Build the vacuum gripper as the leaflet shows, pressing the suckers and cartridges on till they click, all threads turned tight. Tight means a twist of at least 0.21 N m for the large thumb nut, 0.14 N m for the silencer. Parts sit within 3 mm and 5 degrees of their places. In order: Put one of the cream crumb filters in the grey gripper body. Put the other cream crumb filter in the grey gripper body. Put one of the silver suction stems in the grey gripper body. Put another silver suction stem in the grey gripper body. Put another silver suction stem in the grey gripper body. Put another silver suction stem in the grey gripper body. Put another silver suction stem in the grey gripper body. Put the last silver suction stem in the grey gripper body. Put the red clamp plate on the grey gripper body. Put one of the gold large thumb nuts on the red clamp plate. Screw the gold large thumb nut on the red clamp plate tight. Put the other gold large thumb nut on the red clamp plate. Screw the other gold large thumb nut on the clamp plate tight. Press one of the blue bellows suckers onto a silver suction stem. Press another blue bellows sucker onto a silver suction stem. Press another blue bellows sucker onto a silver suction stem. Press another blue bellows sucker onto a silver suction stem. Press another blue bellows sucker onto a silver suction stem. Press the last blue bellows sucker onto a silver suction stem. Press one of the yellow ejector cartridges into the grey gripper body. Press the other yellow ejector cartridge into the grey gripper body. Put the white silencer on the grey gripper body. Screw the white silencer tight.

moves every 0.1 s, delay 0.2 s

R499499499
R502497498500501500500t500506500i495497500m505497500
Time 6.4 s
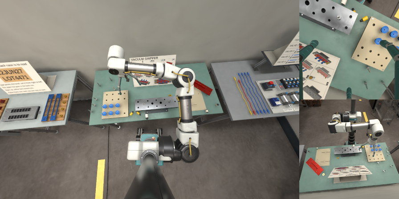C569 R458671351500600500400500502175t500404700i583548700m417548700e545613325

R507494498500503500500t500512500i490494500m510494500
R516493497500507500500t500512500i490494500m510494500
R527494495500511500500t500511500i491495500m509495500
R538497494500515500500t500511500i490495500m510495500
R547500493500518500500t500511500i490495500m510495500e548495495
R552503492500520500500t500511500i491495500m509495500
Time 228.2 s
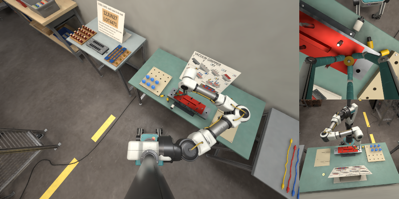C569 R567712348500600500421500561021t500482698i518504699m489510699e632650286

R497498501500520500500i472500491m514479491
R498498501501516500500i472501491m513477491
R499498501501511500500i474503492m514476490
Ri474504492m513474490
hold
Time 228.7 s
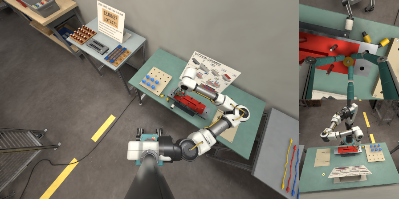C569 R566712348500600499442501581021t500481698i516502698m489512699e632651287

Ri474505492m512472490
hold
Ri474507493m513471490
R500498501t500514496i485497495m514485493
Rt500506499i505495502m503495499
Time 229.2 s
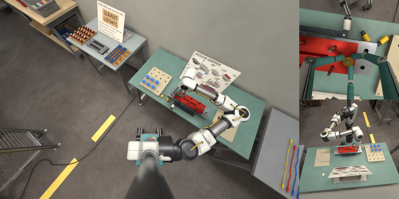C569 R566712348500600500445500584020t500480698i513507698m489511699e632651286

Rt500501499i518492504m499503500
Rt500501499i517492503m498503500
Rt500500499i514493502m497503500
Rt500499500i507494500m497502500
Ri504496500
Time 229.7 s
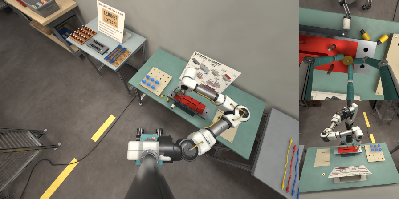C569 R567712349500600500446500584023t500477698i511511698m488511699e632651286

R500499498i503497500
R501498496500497500500i501499500
R501498496500480500500
R500498497500460500500t500502500
R499499498500444500500i499500500e502499497
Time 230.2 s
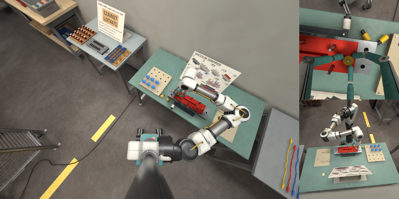C569 R567712348500600500446500584029t500476698i520504698m485513699e633651286

R499499499500441500500t500502500
R499499499500456500500
R499499499500475500500
hold
Rt500500501i497504501m499496501
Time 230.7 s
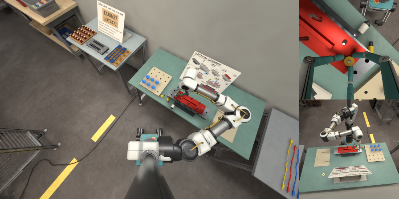C569 R567712348500600500406500535028t500479698i520505698m485513699e633650285

R499499499500499500500t500502501i495503501m501495501
Rt500503501
Rt500504500i500502500m499499500
Rt500503499i493498498m505496498
Rt500510496i484493494m515490494
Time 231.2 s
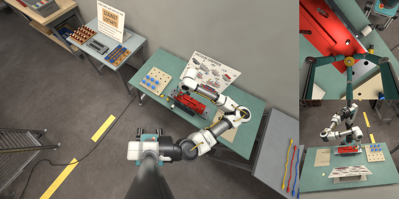C569 R567712348500600500404500526026t500480699i518508700m484510700e633650285

Rt500516494i475487490m524486490
Rt500517494i474487489m525485489
Ri475487490
R498498499500503500500m525487490
R497498500500506500500
R497498500500511500500i475488490
R496498500500516500500
R496498501500520500500
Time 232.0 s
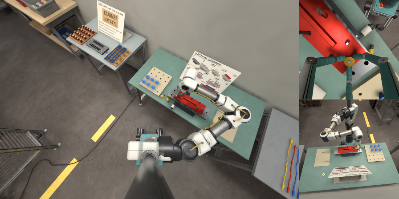C569 R567712348500600500404500529022t500483698i516507699m485509699e633650285

R496498501500522500500i474491490m524487490
R496498500501524500500i472493490m522486490
R497498500501525500500i471496490
R497498500501525500500m520484491
R497498501500525500500i471496490m518483491
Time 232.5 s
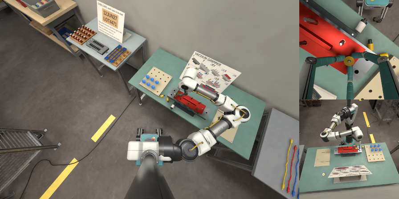C569 R566712348500600499415500553022t500482698i518503699m488511699e632650285

R497498501500523500500
R497498501500521500500i470498490m515480491
R497497501500518500500
R498497501501514500500i471500490m514478491
Ri473502491m514476491
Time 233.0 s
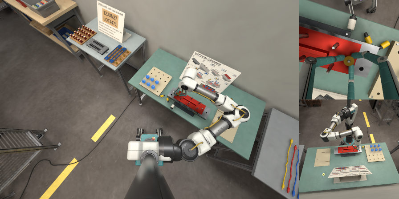C569 R566712348500600499436500577021t500481698i517502699m491513698e632651286

hold
Ri473504491m513474490
Rm513473490
Ri472505491m512472490
hold
Rt500509497i488499496m508489496
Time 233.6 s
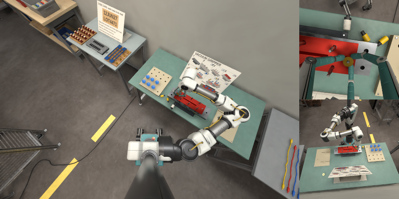C569 R566712348500600500445500584021t500481699i515502698m489512699e632651286

Rt500501500i500499500m501500500
Rt500499500i501500500m499501500
R500498501500501500500t500499500i501502500
Rt500499500i500503500m497501500
R499498500t500498500i500503500m497501500
Rt500498499i501503499
Rt500498499m498501500
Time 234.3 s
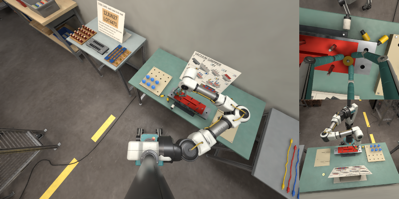C569 R567712348500600500446500584027t500478699i519502699m488513699e633651286

Ri501501500
Rt500500501i502504501m496500500
R499499498t500501501i501505501m495499500
R500499497i501505501m495498501
R501499496500489500500i500503501e503498495
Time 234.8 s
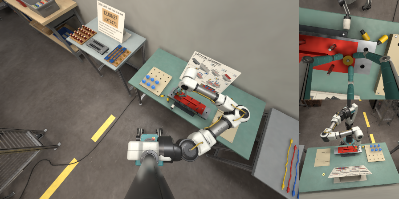C569 R567712348500600500446500584033t500475699i521507699m483514699e632651286

R500499497500470500500e503497495
R500499498500451500500t500499500i500501500m499499500
R499499499500440500500i500501500
R499499499500447500500
R499499499500466500500
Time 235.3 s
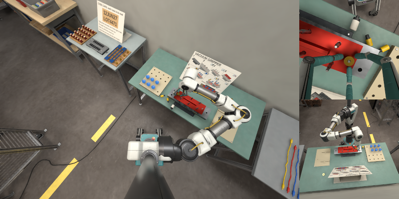C569 R567712348500600500421500561035t500476699i521511699m479512700e633650285

hold
R499498499501494500500
Rt500504500i496498500m505498500
hold
Rt500504500i496498500m505497500
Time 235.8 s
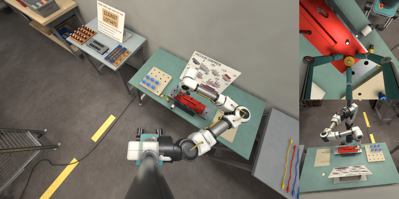C569 R567712348500600500404500527036t500475699i521512699m479512700e633651285

Rt500504500i496498500m504498500
Rt500504500i499500500
Rt500502499i495497498m505497498
Rt500509497i486492495m514492495
Rt500512496i482489493m518489493
R498499499500502499500m517490493
R498498499500505499500m516492494
R497498499500509500500
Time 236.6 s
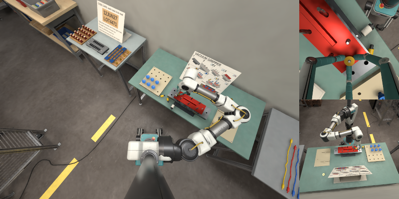C569 R567712348499600500404499526022t500482699i516510699m486508699e633651285

R497498499500513500500
R496498499500518500500i483491494
R496498500500521500500t500513496i480490493m517490493
R497498500500523500500t500515495i478490492m520488492
R497498500500524500500t500518493i475491490m521486490
